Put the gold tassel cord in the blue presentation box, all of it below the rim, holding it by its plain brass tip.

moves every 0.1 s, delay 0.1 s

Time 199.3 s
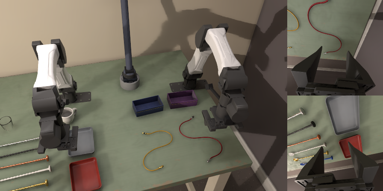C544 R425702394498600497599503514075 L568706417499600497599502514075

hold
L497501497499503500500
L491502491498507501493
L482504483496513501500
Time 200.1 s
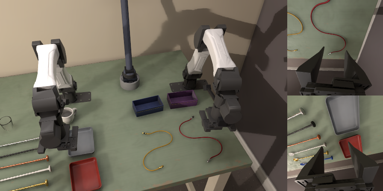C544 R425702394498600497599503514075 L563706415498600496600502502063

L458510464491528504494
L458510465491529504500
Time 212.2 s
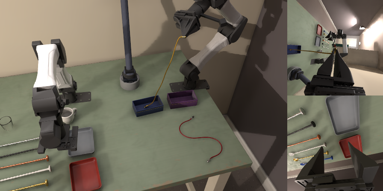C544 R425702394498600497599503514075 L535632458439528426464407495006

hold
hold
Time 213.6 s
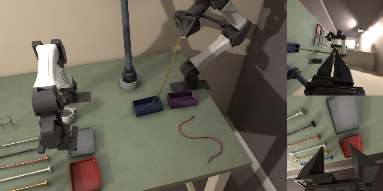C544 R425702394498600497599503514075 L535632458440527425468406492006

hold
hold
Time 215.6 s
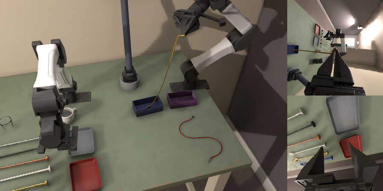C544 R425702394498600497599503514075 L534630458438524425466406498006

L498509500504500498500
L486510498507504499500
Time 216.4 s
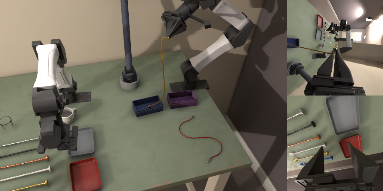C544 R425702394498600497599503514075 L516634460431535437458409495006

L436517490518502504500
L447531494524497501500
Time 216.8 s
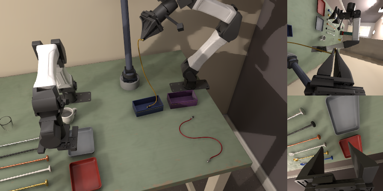C544 R425702394498600497599503514075 L494640465429546446452413489006

L503570514535478492500
L522572520536472491500
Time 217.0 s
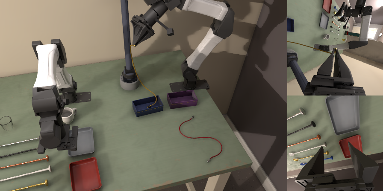C544 R425702394498600497599503514075 L487648466434554448448417480006

L535575523536467489500
L543576523537463488500
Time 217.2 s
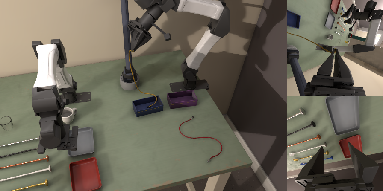C544 R425702394498600497599503514075 L487655466439561449448421468006

L544571523535462488500
L539562522531464489500
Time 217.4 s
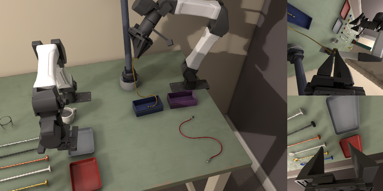C544 R425702394498600497599503514075 L491665466449569449449428454006

L530551520526469491500
L520537517519478494500
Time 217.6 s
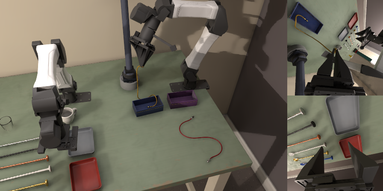C544 R425702394498600497599503514075 L497674464460576449455435439006

hold
hold
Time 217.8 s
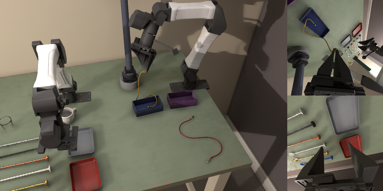C544 R425702394498600497599503514075 L501680464468581451461441429006

hold
L504508506
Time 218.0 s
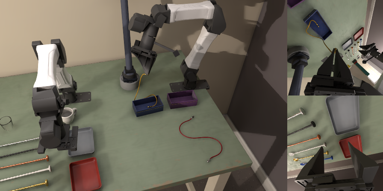C544 R425702394498600497599503514075 L502682464471583452465444425006

hold
hold
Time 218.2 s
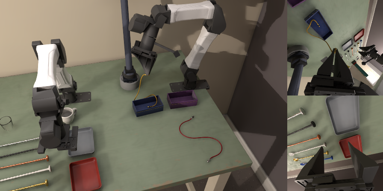C544 R425702394498600497599503514075 L502683464471583453467445423006

hold
hold
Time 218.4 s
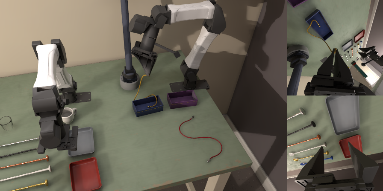C544 R425702394498600497599503514075 L503683464471584454468447422006

hold
hold
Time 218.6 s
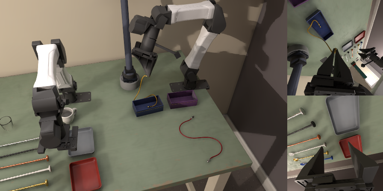C544 R425702394498600497599503514075 L503684463471585455469448420006

hold
hold
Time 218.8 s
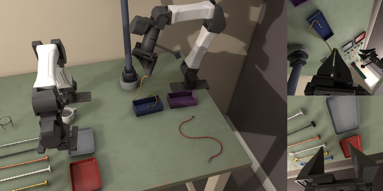C544 R425702394498600497599503514075 L504684463471585457471449419006

hold
hold
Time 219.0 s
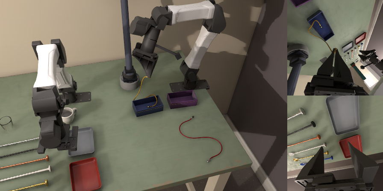C544 R425702394498600497599503514075 L504684463471586458472450418006

hold
hold
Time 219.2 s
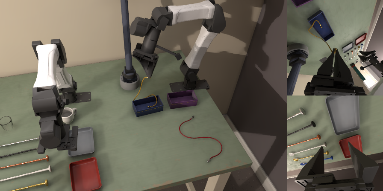C544 R425702394498600497599503514075 L504685462472587459473452417006

hold
hold
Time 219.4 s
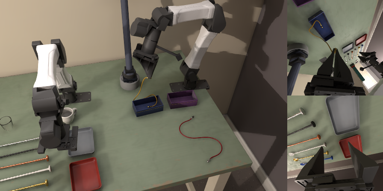C544 R425702394498600497599503514075 L505685462471587460474453416006

hold
hold
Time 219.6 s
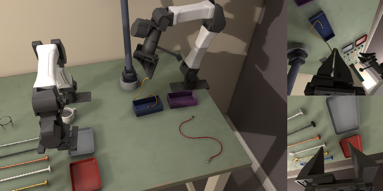C544 R425702394498600497599503514075 L505686462471588461475454414006

hold
hold
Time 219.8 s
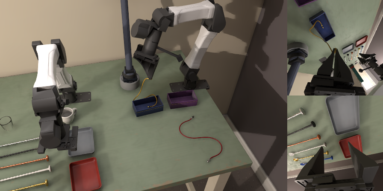C544 R425702394498600497599503514075 L505686461471588463477456413006

L505490500498504498500
L507472494491509497500
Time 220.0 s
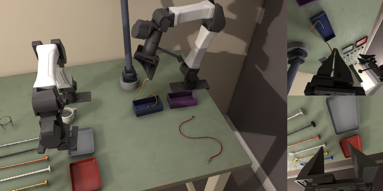C544 R425702394498600497599503514075 L506686461471589464478457412006

L510452491484516497500
L512433488478522498500
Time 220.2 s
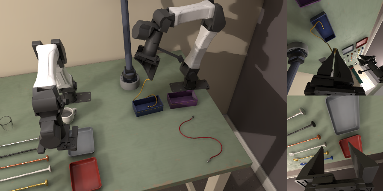C544 R425702394498600497599503514075 L507686461472589464477458412006

L517422487473525498500
L523420489472526496500
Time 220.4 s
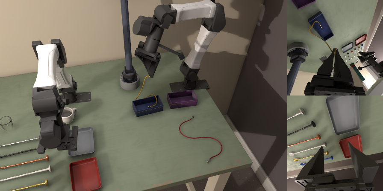C544 R425702394498600497599503514075 L506679460469587462472453416006

L527423491472527494500
L528428493473527492500
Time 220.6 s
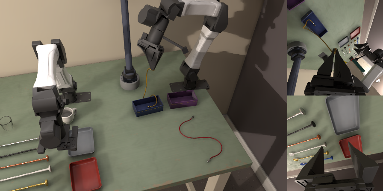C544 R425702394498600497599503514075 L508668458462581456466444425006

L526431496472529491500
L525435499472529492500
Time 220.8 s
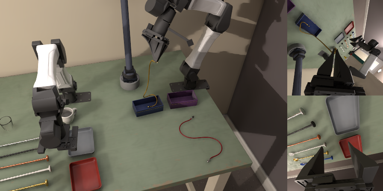C544 R425702394498600497599503514075 L510657457456576451459435436006

L524441500474527492500
L521448502477524493500
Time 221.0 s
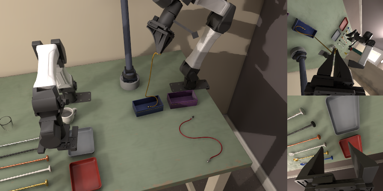C544 R425702394498600497599503514075 L513647456451570448452428449006

L514460503482521494500
L508473504487517494500
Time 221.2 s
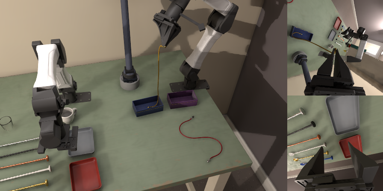C544 R425702394498600497599503514075 L518638455447563443448423463006

L503485505
hold
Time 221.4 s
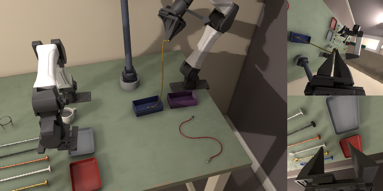C544 R425702394498600497599503514075 L520633454445559442445421473006

hold
hold
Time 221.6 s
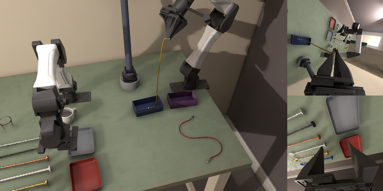C544 R425702394498600497599503514075 L520632455444559442441422478006

hold
hold
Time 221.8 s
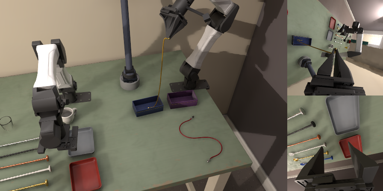C544 R425702394498600497599503514075 L520632455444559442440423480006

hold
hold
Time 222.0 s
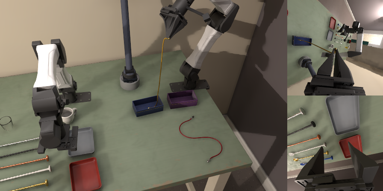C544 R425702394498600497599503514075 L520632455444559442439423480006

hold
hold
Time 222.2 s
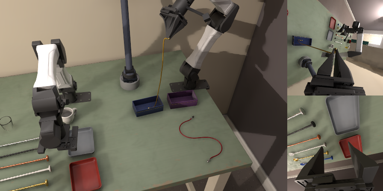C544 R425702394498600497599503514075 L520632455444559442439423480006

hold
hold
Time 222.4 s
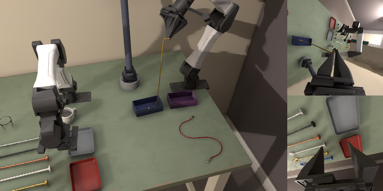C544 R425702394498600497599503514075 L520632455444559442439423480006

hold
hold
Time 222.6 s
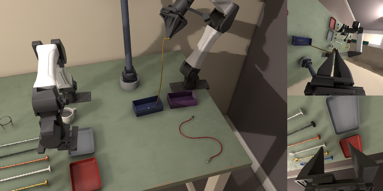C544 R425702394498600497599503514075 L520632455444559442439423480006

hold
hold
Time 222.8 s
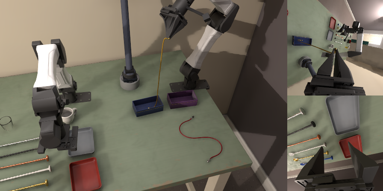C544 R425702394498600497599503514075 L520632455444559442439423480006

hold
hold
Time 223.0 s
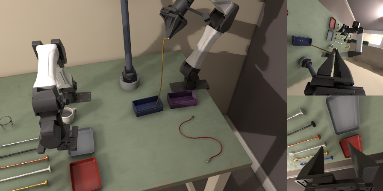C544 R425702394498600497599503514075 L520632455444559442439423480006

hold
hold
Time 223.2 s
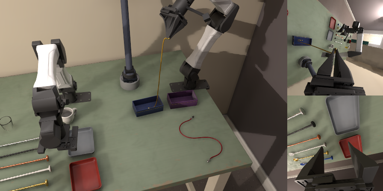C544 R425702394498600497599503514075 L520632455444559442439423480006

hold
hold
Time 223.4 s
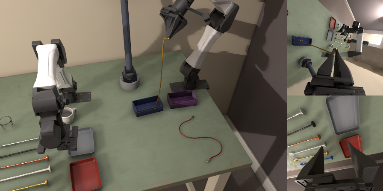C544 R425702394498600497599503514075 L520632455444559442439423480006

hold
hold
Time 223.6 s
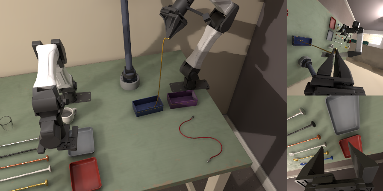C544 R425702394498600497599503514075 L520631455444559442439423480006

hold
hold
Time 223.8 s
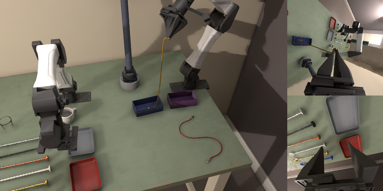C544 R425702394498600497599503514075 L520631455444559442439423480006

hold
hold
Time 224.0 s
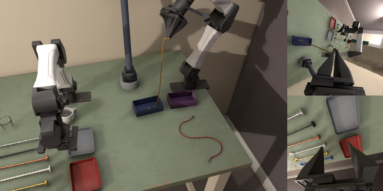C544 R425702394498600497599503514075 L520631455444559442439423480006

hold
L499498503500502500500
L488504499503502501500
L475512494506502503500
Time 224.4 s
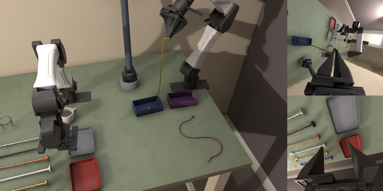C544 R425702394498600497599503514075 L520631455444559442439423480006

L460521491510502503500
L446529488513502503500
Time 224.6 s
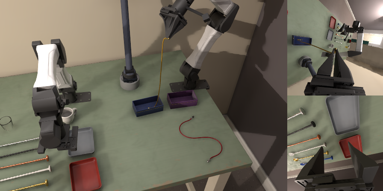C544 R425702394498600497599503514075 L519632455443560443439423480006

L435535485516501502500
L432537485517499503500
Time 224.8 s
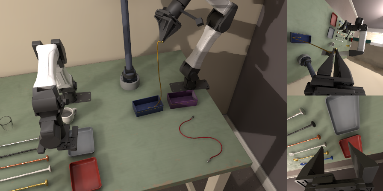C544 R425702394498600497599503514075 L511636454443564448438425477006

L439543488517495503500
L450552491518491502500
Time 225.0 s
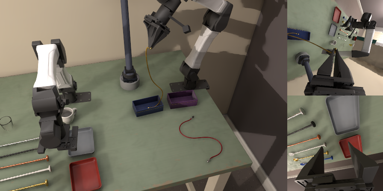C544 R425702394498600497599503514075 L501642453444569454435429472006

L472561497521483502500
L494565503524475501500
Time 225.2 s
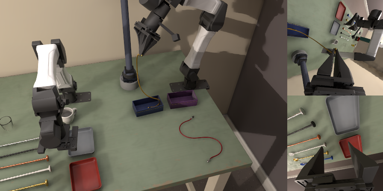C544 R425702394498600497599503514075 L494650452447573458435433465006

L516566510526467500500
L533565515528460499500
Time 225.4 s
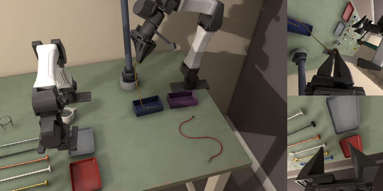C544 R425702394498600497599503514075 L493660452452579461438438452006

L541565518528455498500
L542564520528454498500
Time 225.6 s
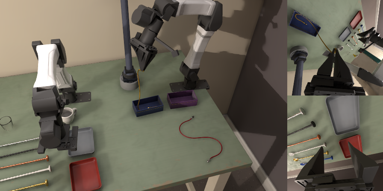C544 R425702394498600497599503514075 L498670452460584464447446435006

L535559519525457500500
L525551516520462501500
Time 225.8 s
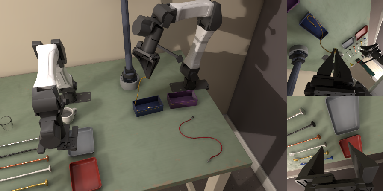C544 R425702394498600497599503514075 L504679453469589467461457419006

L514535512514472503500
L503520507508482504500
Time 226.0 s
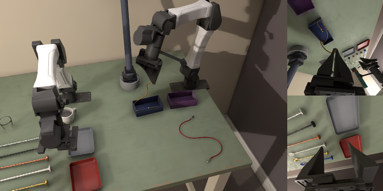C544 R425702394498600497599503514075 L510687455476593472475466409006

hold
hold
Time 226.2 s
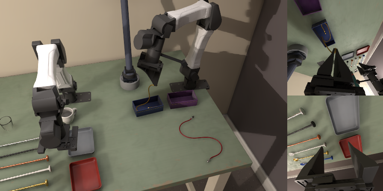C544 R425702394498600497599503514075 L511690456478594473483469406006

hold
hold
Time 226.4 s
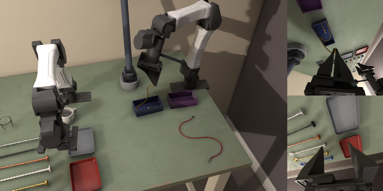C544 R425702394498600497599503514075 L510690456477593473485469406006

hold
hold
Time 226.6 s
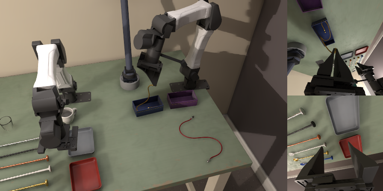C544 R425702394498600497599503514075 L510690456477593473486469406006

hold
hold
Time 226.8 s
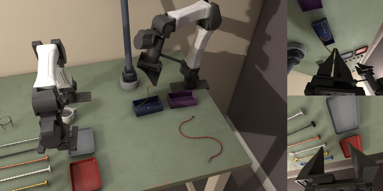C544 R425702394498600497599503514075 L510690456477593473486469406006

hold
hold
